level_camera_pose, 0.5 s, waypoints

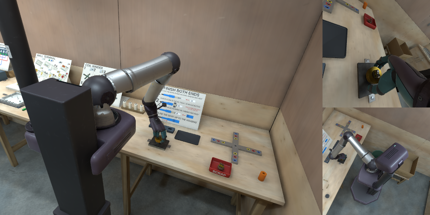R 36 737 912, 0 100 0, 58 0 -82, 60, tips 15 9 124, 24 84 126, 6 84 125, -10 40 60, -22 40 55. Base. Camera 786, 3 50 87, 100 -7 0
R509684478500600500558500418060t500500500i500500500m500500500r500500500l500500500 B500500500

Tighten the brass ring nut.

R509684478499600500595501467057t500502500m501499500r500500505l501498503
